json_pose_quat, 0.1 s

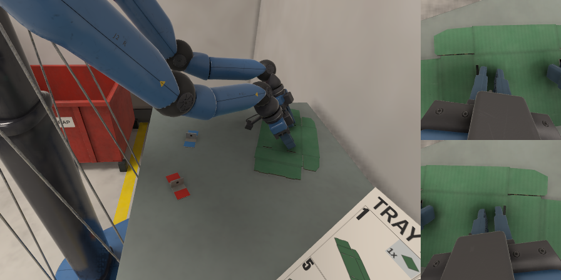R 645 84 24, 59 -7 -81, -12 -99 0, 17. L 689 207 24, 48 -33 -81, -56 -83 0, 16. Base. Camera 300 -562 544, 8 79 -61, 100 -9 3
{"right": {"position": [0.645, 0.084, 0.024], "rotation": [0.018, 0.949, -0.055, 0.310], "gripper": 0.017}, "left": {"position": [0.689, 0.207, 0.024], "rotation": [0.092, 0.909, -0.281, 0.293], "gripper": 0.016}, "base": [0.000, 0.000, 0.000]}

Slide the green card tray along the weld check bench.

{"right": {"position": [0.643, 0.084, 0.018]}, "left": {"position": [0.688, 0.206, 0.018], "rotation": [0.091, 0.909, -0.280, 0.294]}}
